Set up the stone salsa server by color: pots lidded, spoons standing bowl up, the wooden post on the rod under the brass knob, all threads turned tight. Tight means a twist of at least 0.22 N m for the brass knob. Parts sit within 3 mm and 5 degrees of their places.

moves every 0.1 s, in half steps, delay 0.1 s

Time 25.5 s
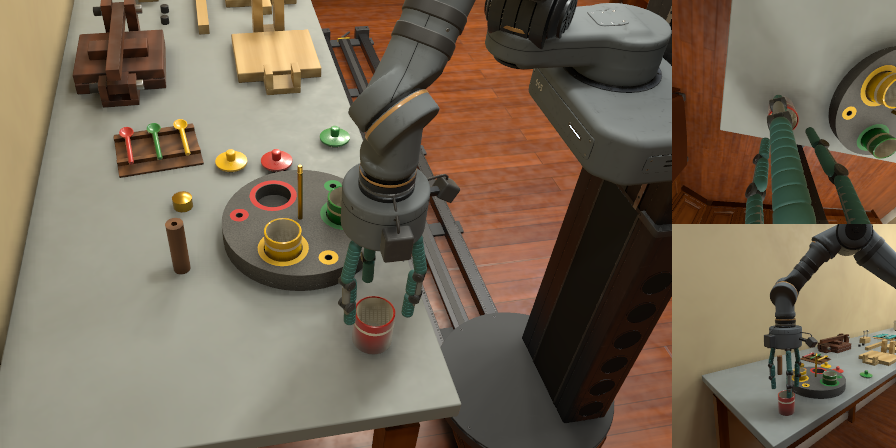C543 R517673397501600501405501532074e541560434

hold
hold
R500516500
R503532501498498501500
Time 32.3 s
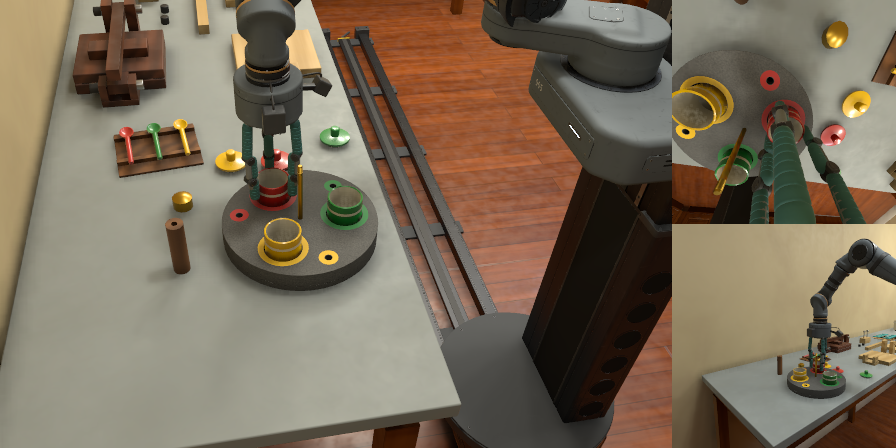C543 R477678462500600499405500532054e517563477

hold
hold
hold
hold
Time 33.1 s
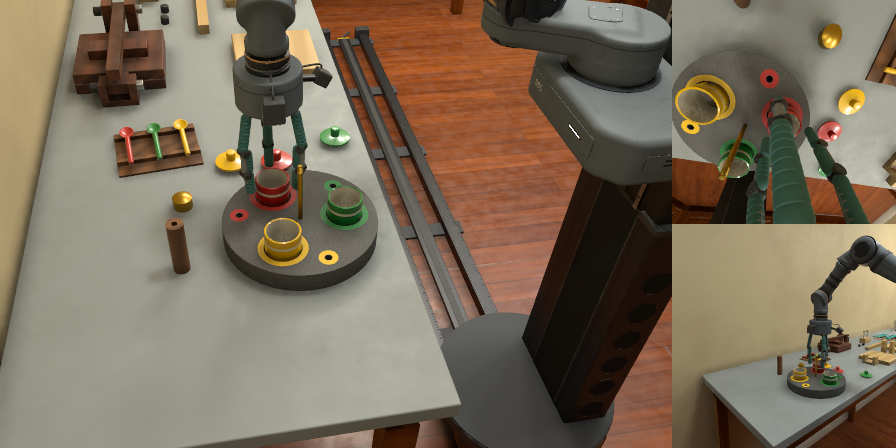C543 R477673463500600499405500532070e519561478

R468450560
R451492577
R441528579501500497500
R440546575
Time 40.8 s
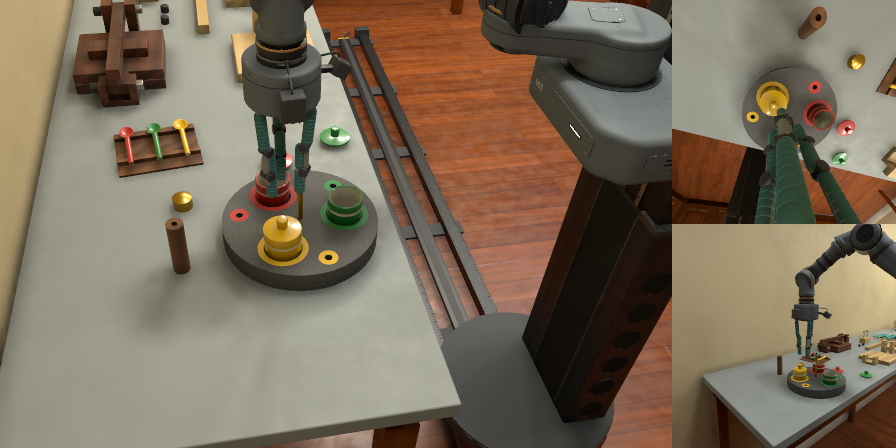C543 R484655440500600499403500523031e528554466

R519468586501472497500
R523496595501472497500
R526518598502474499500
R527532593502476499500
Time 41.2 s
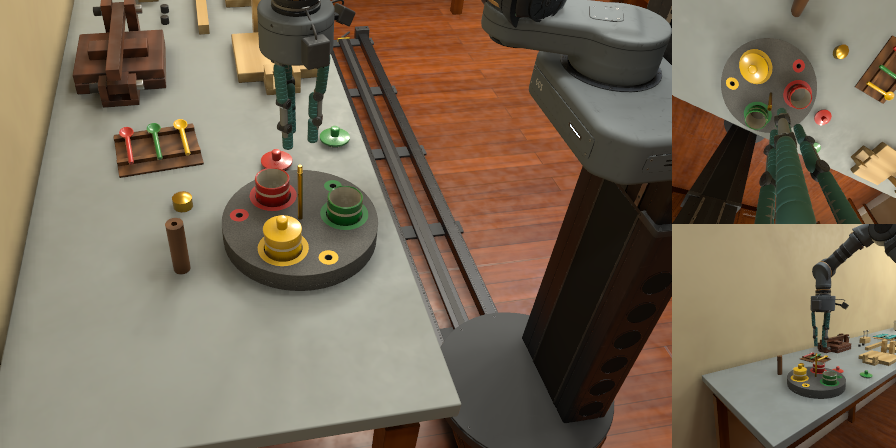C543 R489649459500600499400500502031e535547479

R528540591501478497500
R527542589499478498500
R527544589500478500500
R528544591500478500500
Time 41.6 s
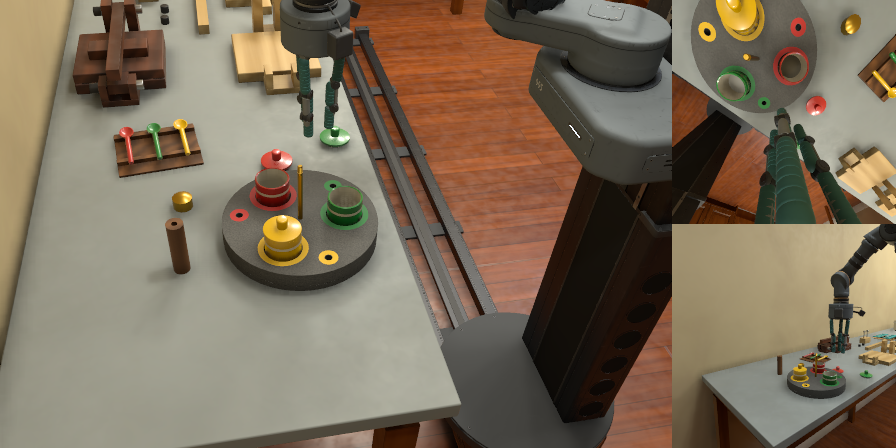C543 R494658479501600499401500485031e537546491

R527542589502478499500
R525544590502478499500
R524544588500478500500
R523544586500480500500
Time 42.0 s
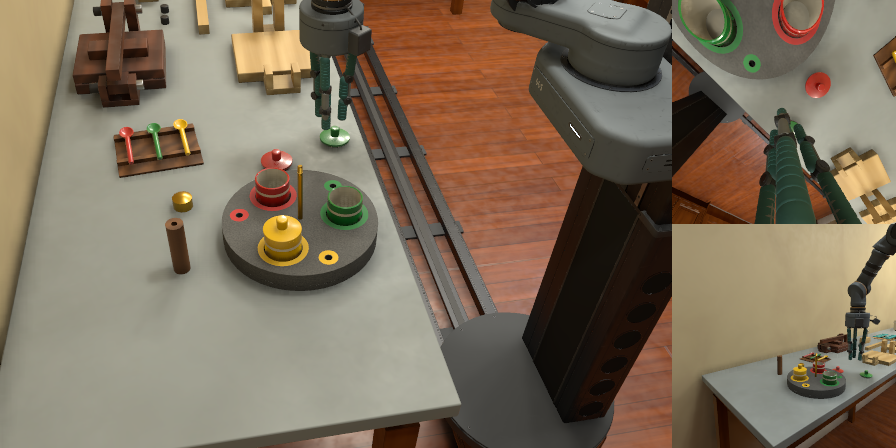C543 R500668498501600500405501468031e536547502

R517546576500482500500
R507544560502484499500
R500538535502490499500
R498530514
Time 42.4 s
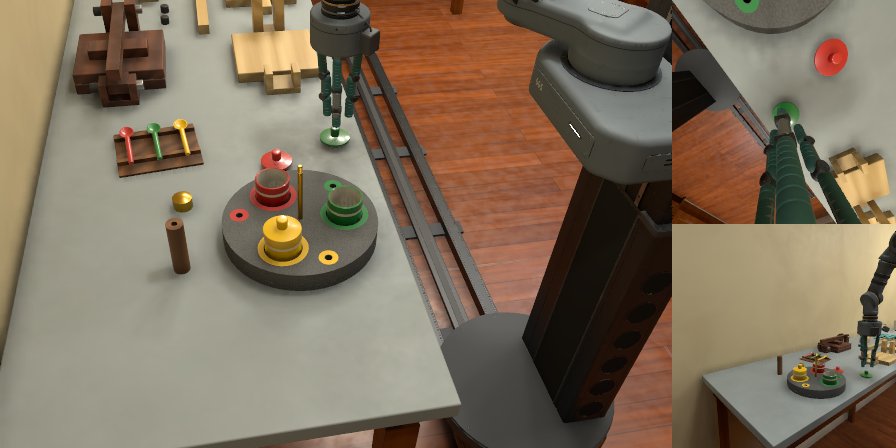C543 R503678513501600500410501456031e533552513

R497516503
R500504500501500502500
hold
hold
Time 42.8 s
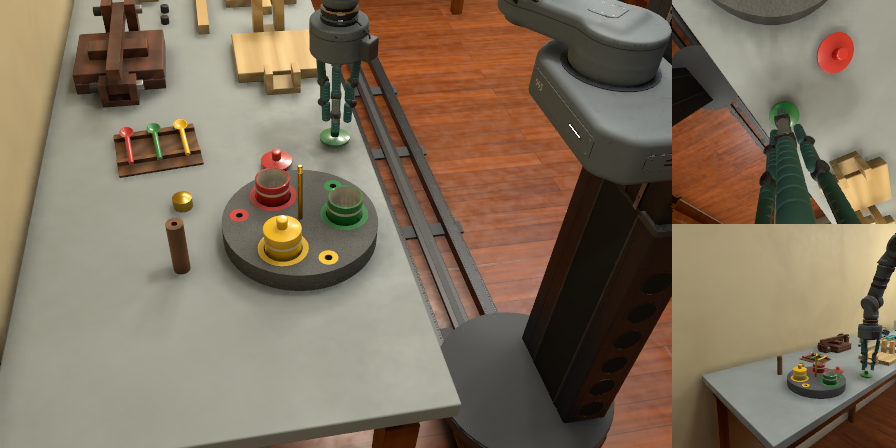C543 R503681514501600500411501455031e530555514

R498512501e500512504
R496526500499500503500e492520506
R498530501
R500524500
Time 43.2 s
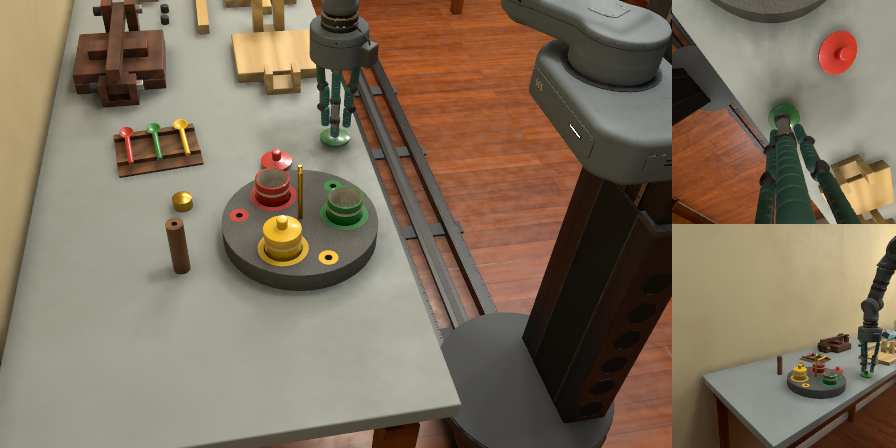C543 R502684514500600500411500455031e530557515

R499514498
hold
hold
hold
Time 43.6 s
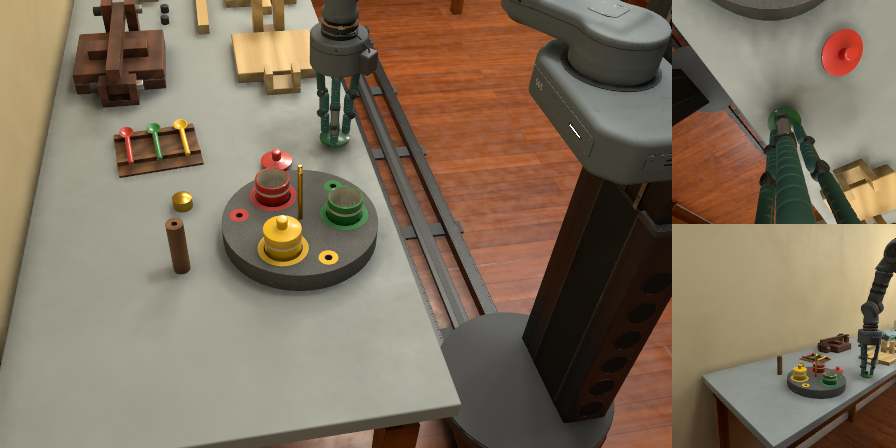C543 R502687514499600500411499455031e528559515

R500500500500500500469
hold
hold
hold
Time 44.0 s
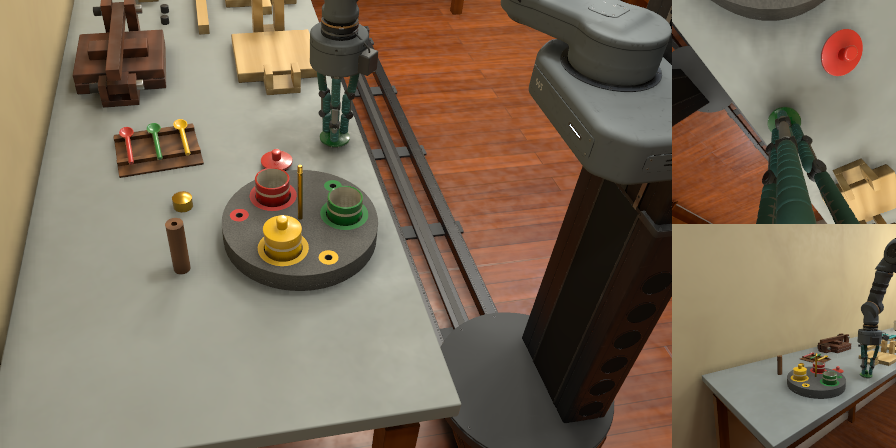C543 R502687514499600500411499455018e528559515

hold
hold
hold
hold
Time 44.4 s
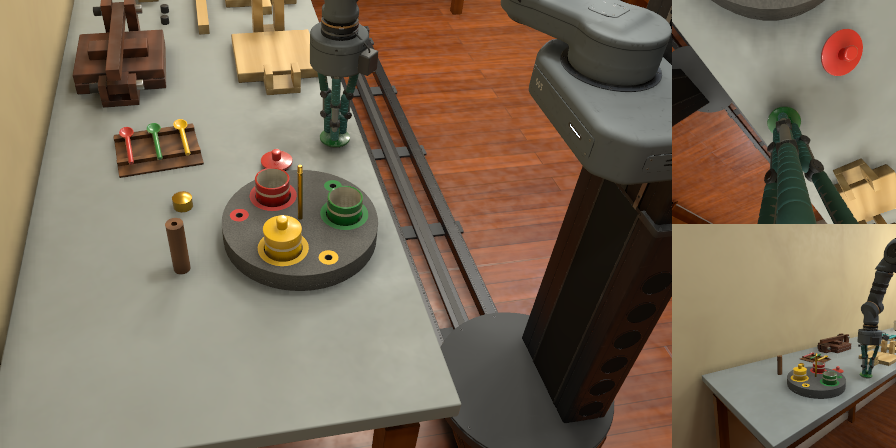C543 R502687514499600500411499455016e528559515

R501492493
R502476479
R503462457
R505456432502500499500
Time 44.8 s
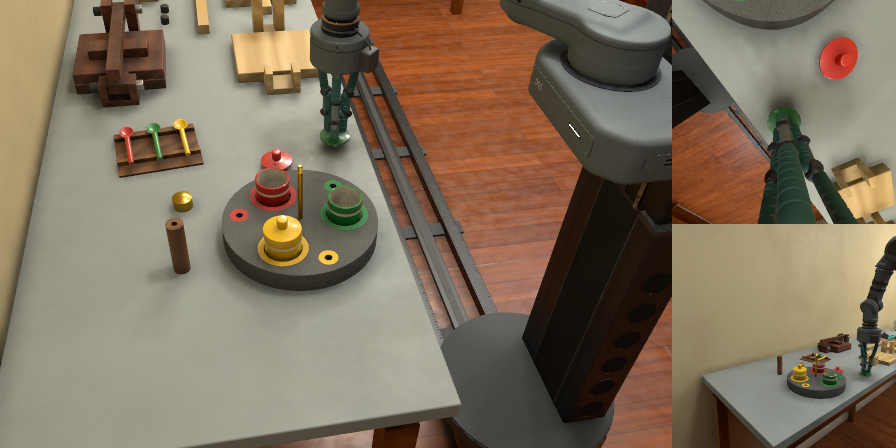C543 R503683511499600500410499455015e529557513

R505458414
R507462407
R507462407
R506462410
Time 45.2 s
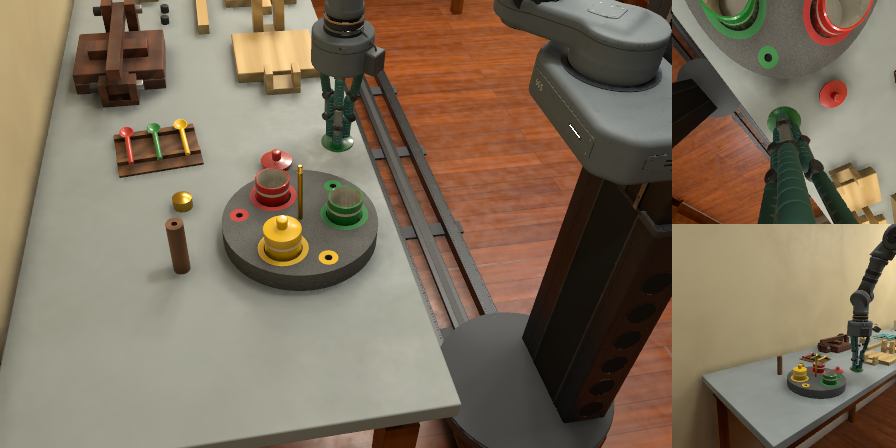C543 R504674493499600501410500456015e534551501

R507464407
R507466407500500500500
R506466405
R505470408
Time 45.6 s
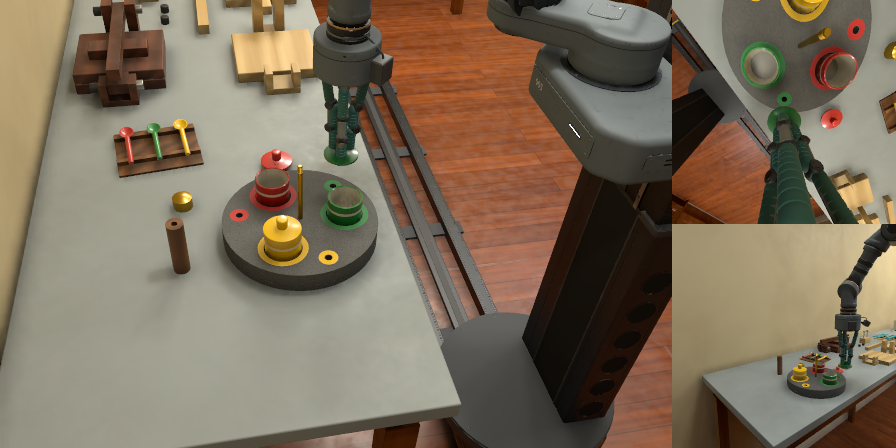C543 R505666473499600501411499455015e539546489

R506480412
R507498422
R506512445
R501520469
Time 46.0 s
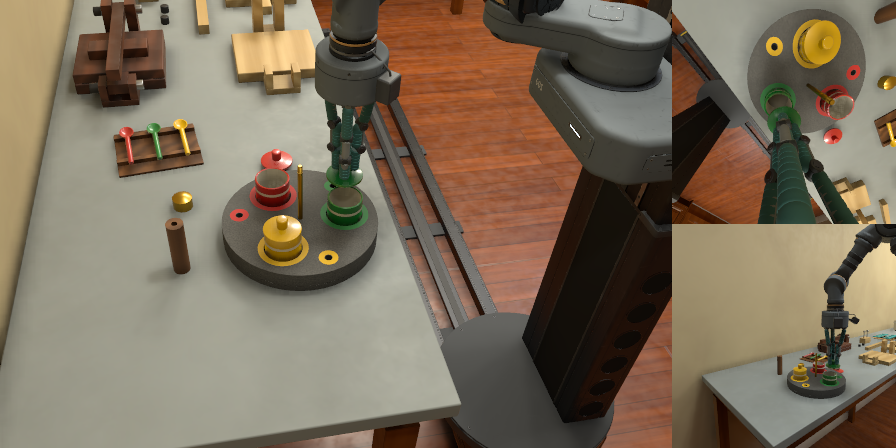C543 R507664455499600501410500455015e540546478

R500518489
hold
hold
R502500499
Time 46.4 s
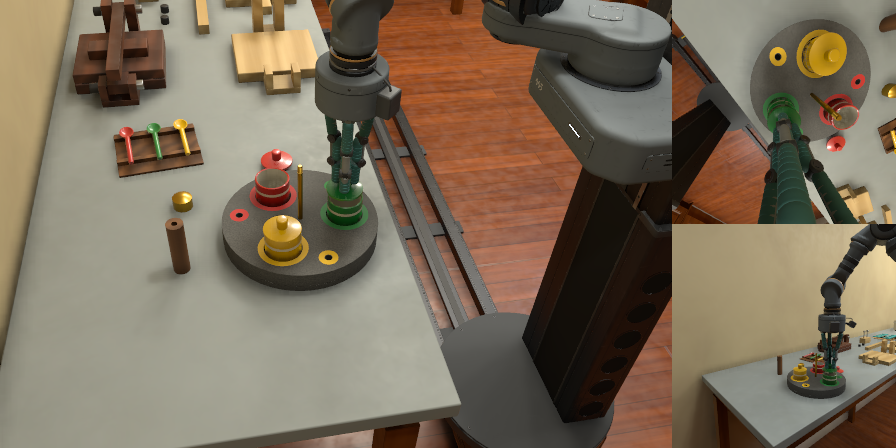C543 R507666452499600501411500455015e538548474

hold
R500500500
hold
hold
R500502500
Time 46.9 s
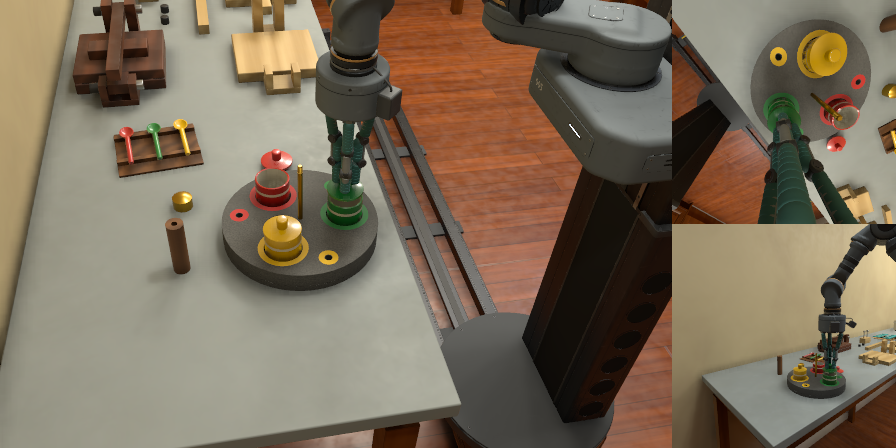C543 R507667452499600501411500455015e538548474

R501504502497500499500
R501508502495500498500
R499508503
R500508500
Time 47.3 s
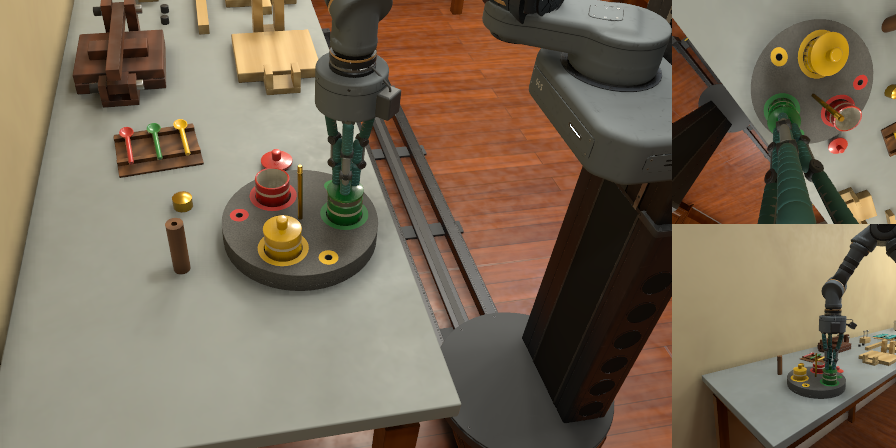C543 R507668452500600499410499455015e538548475

R502508499
R501510497
R500510500
R498506501
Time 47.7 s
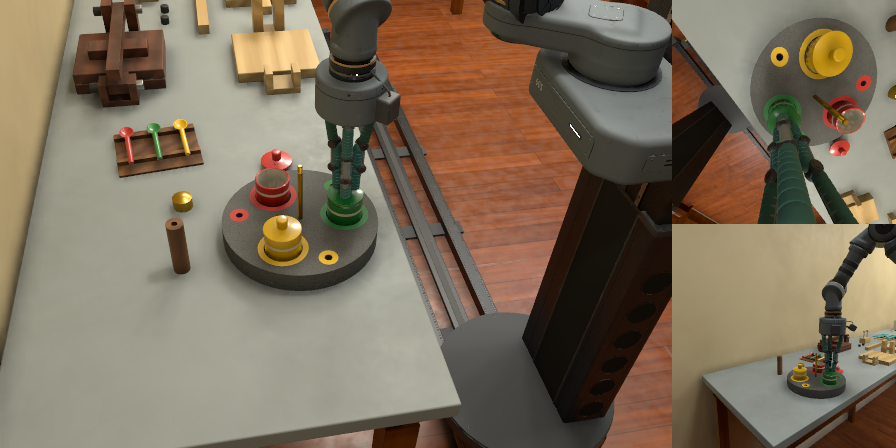C543 R507670452500600498411499455015e537549475

R500502500
R500500500
hold
hold
R500500500500500500515
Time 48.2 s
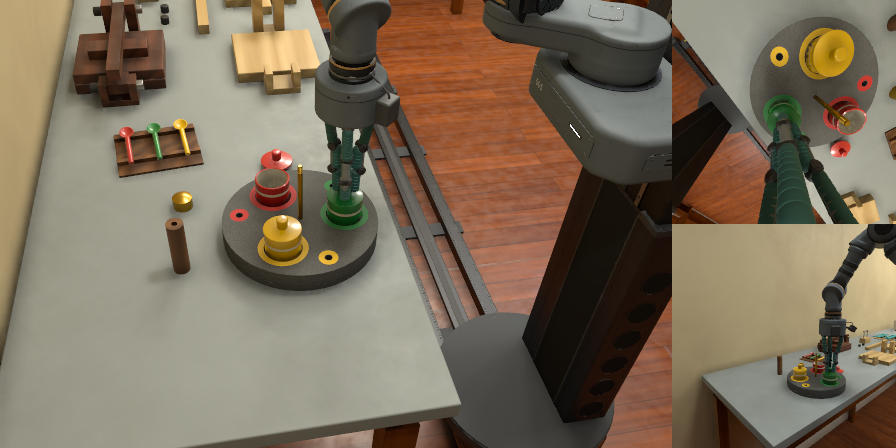C543 R507670452500600498411499455015e536550474

hold
hold
hold
hold
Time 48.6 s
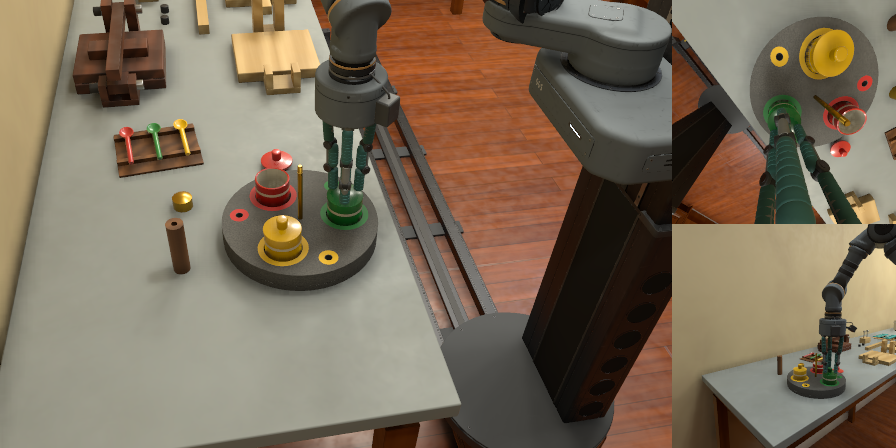C543 R507670452500600498411499455031e536550474

hold
R498486501
R493464503
R478454519
R458462543502500499500
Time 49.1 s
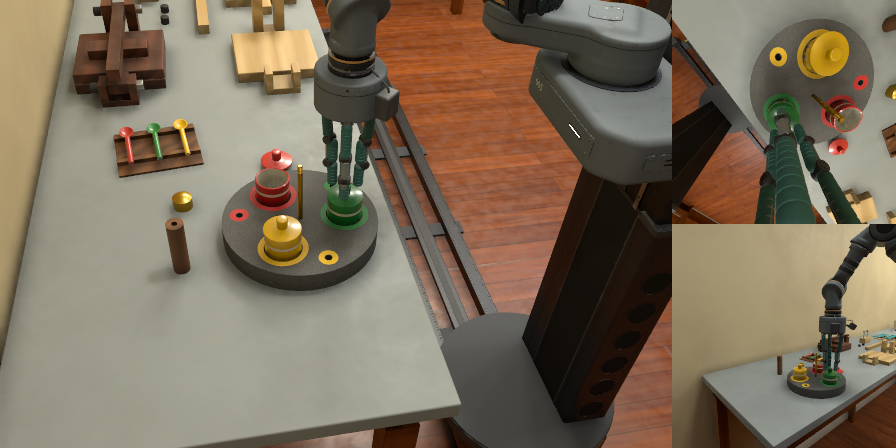C543 R506667452500600498410499455031e538548476

R444484567
R440510582
R443528587
R445536588503502501500
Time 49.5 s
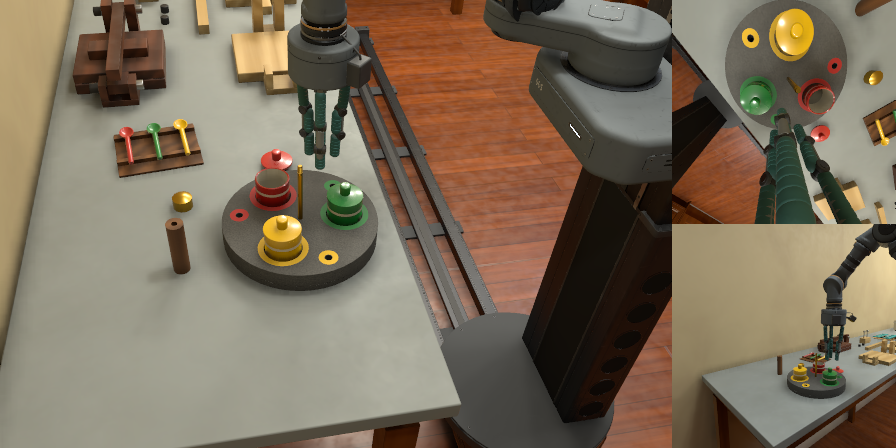C543 R495663465501600499411500455031e534549484

R447538587
R448538585
R450538579
R453538567
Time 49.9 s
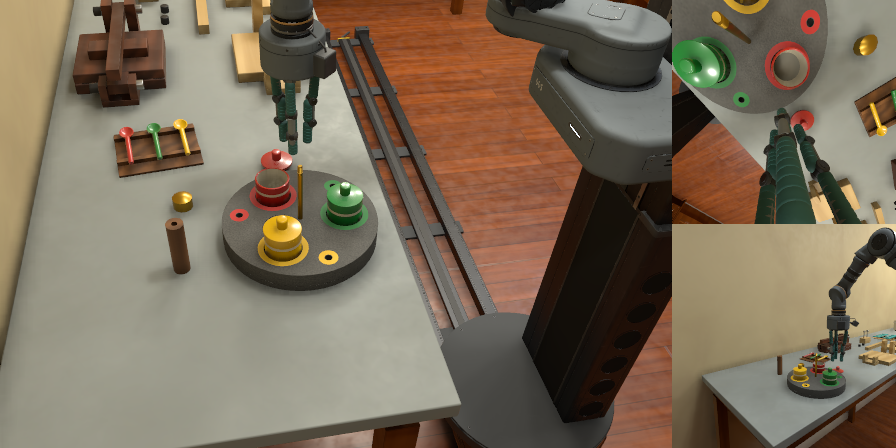C543 R484671484501600500410501456031e524556494

R466538546
R482536519
R493524503
R499510498
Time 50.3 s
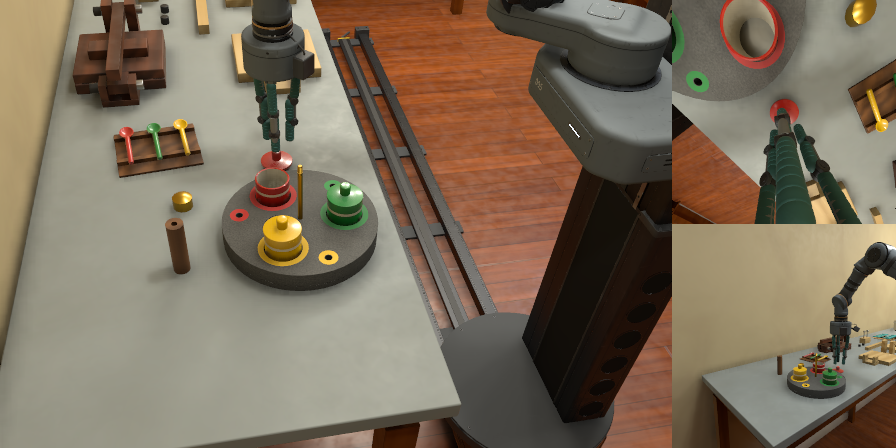C543 R477679495501600500410501456031e517563499

hold
hold
hold
R498512496502498499500
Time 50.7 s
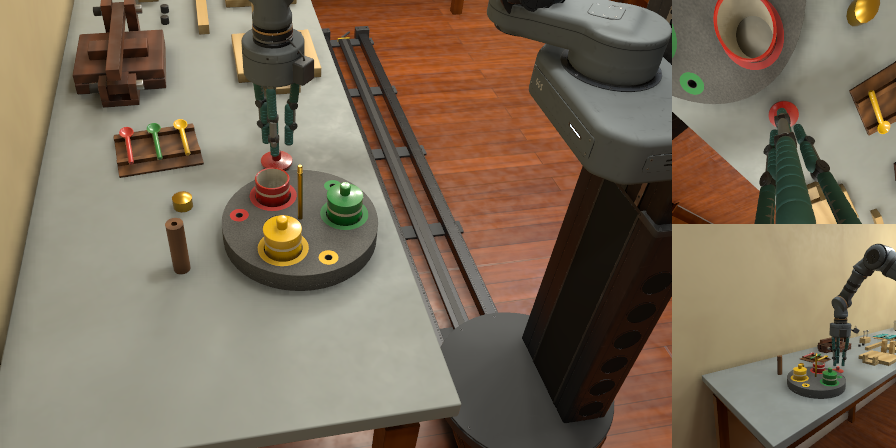C543 R476681495500600500410500456031e517564499

R498526496
R498530496502498499500
R497526499
R500516500
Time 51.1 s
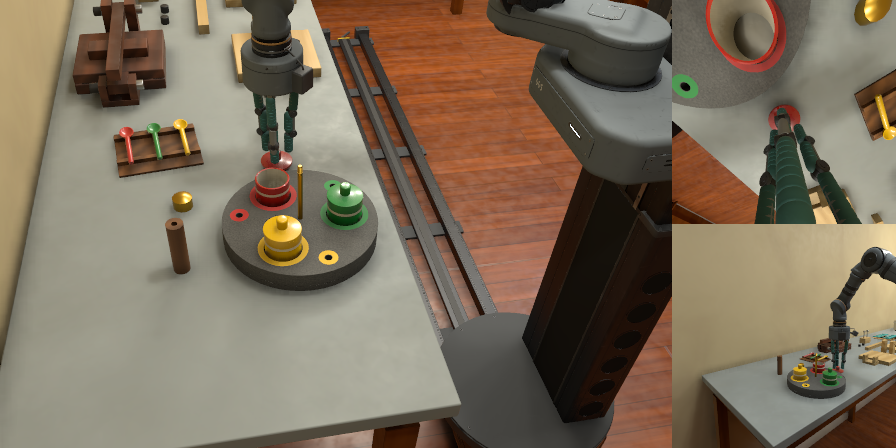C543 R476685494501600501411501455031e515567498

hold
hold
hold
R500500500500500500469
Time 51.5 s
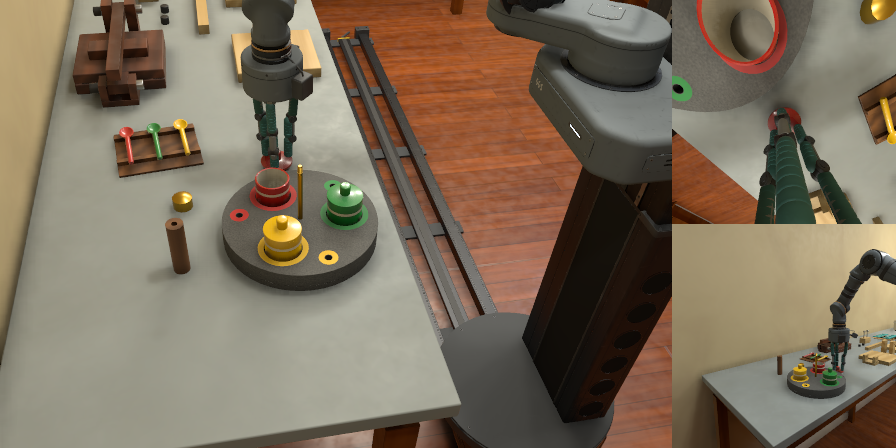C543 R476687494501600501411501455031e514568498

hold
hold
hold
hold
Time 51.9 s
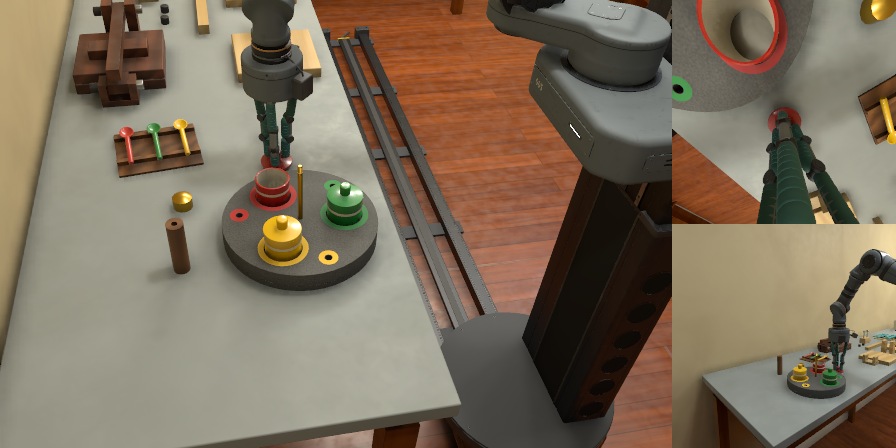C543 R476687494501600501411501455018e514568498

hold
hold
hold
R499488498
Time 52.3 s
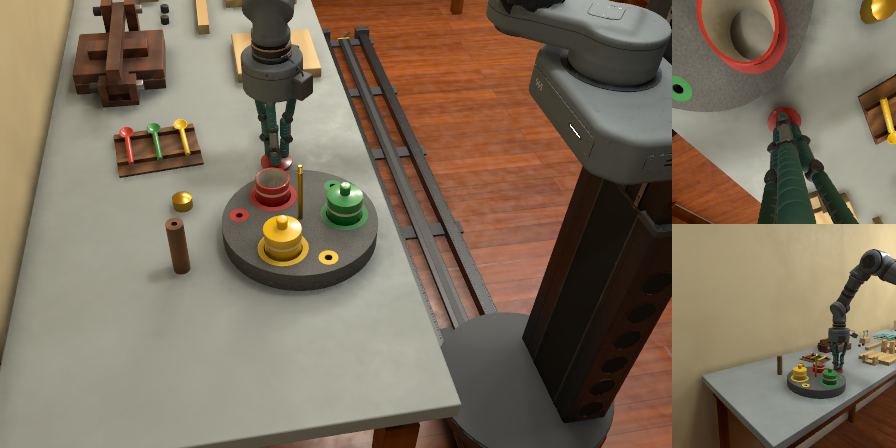C543 R476687494501600501411501455016e514568498

R499466492
R500444480
R500426467
R500420452499500498500
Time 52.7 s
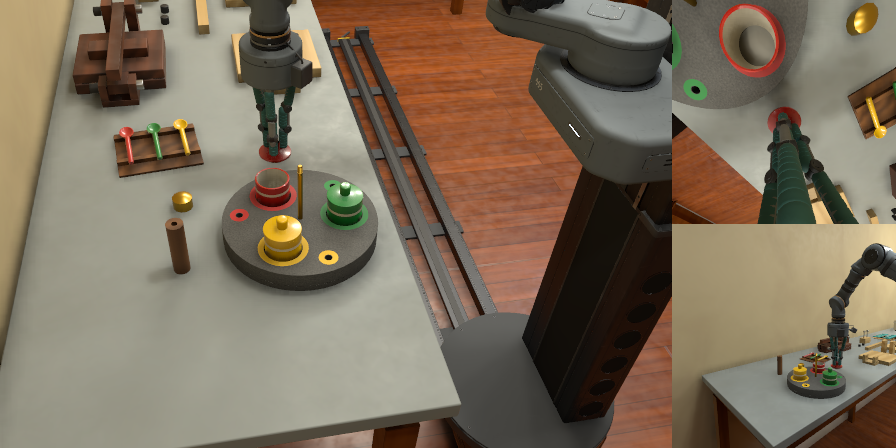C543 R476678491500600501411501455016e517564497

R500424436
R501438425
R503454413
R504480415
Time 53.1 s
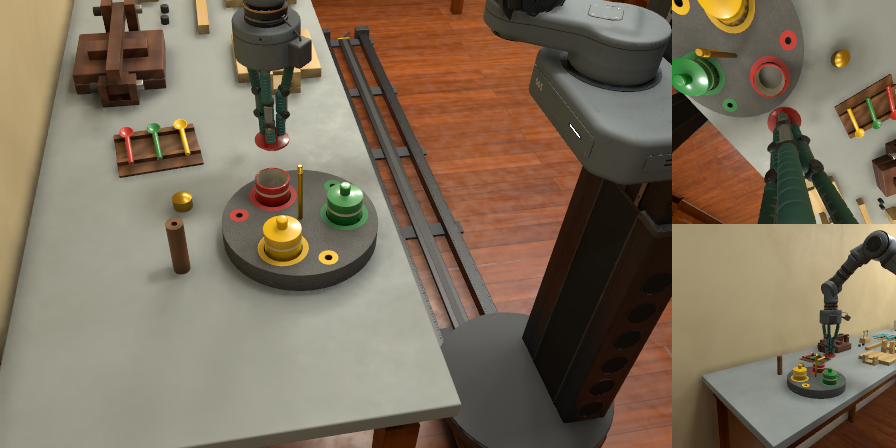C543 R476663477501600501411501455016e523556490

R504508426498500501500
R503524448
R503528472
R502520490
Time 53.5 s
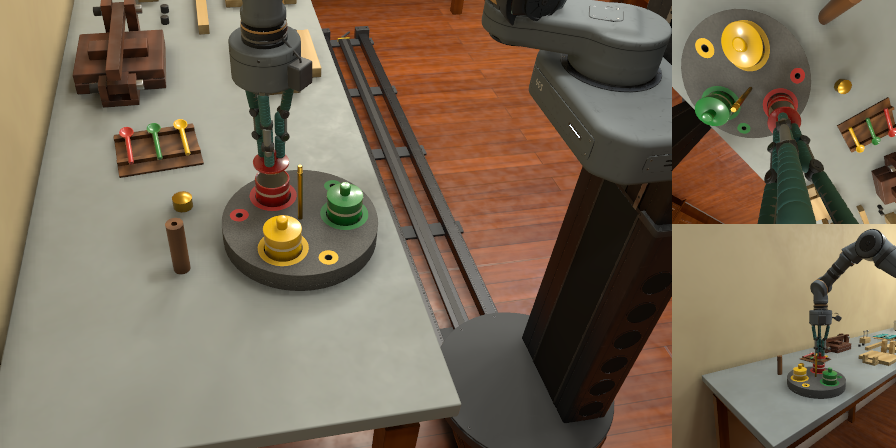C543 R477665463501600500411501455016e522557480

R502510499
hold
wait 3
R500500500
R500504500
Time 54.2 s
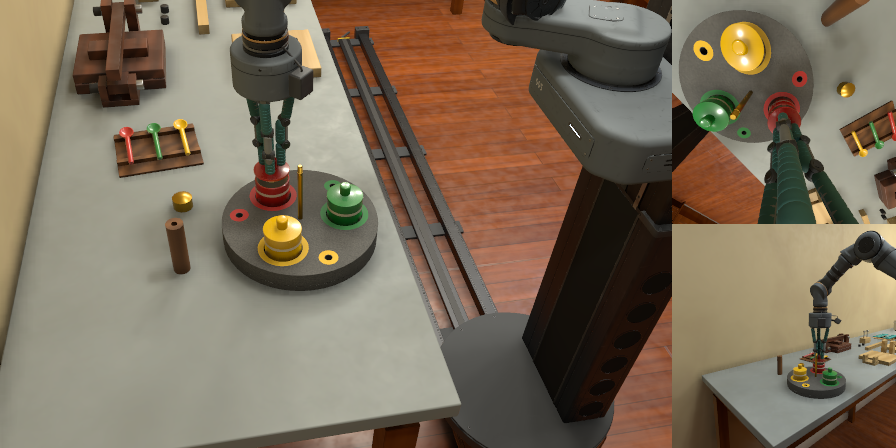C543 R477667462501600500411501455016e522558479

R500508500
R500510500
R500508500
R500508500
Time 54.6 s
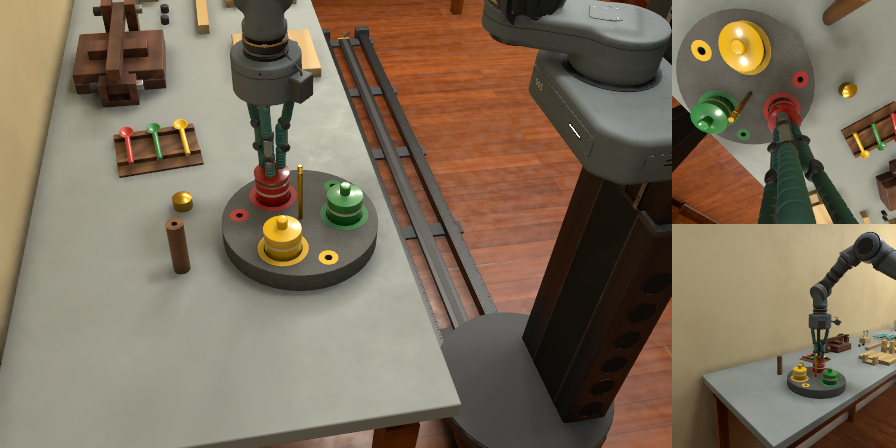C543 R477668462501600500411501455016e521559479

R500508500
R500510500
R500508500
hold
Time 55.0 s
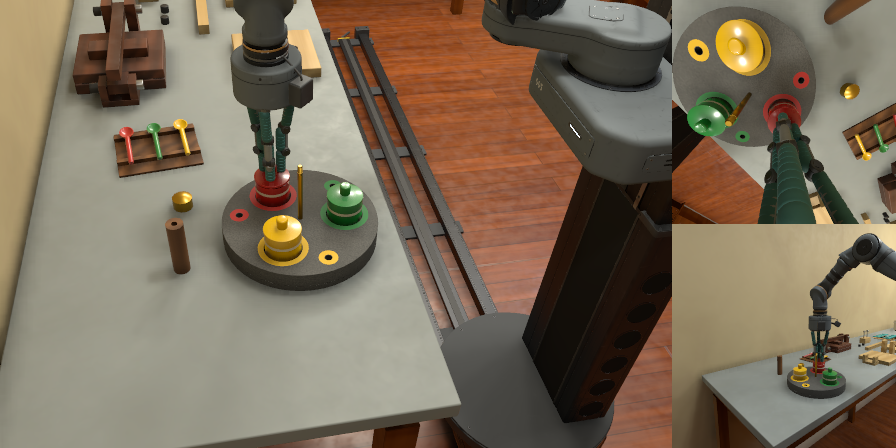C543 R477670462501600500411501455016e520560479

hold
R500500500500500500510
hold
hold
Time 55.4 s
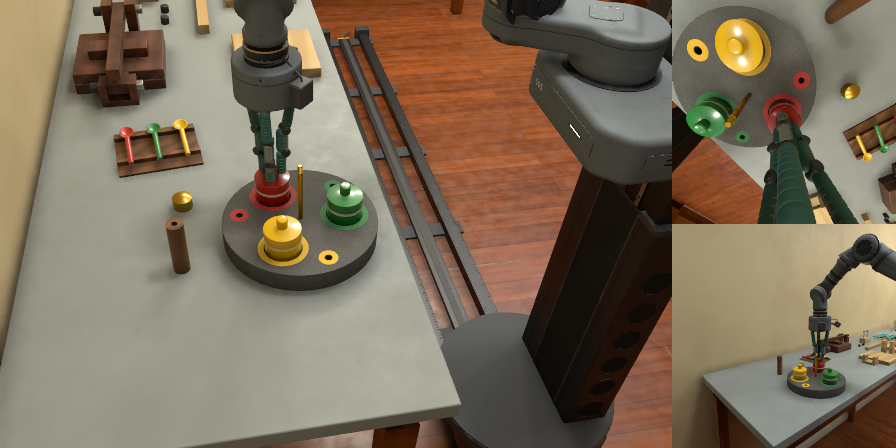C543 R477671462501600500411501455019e520560479

hold
R500496500
R500484500
R500472500
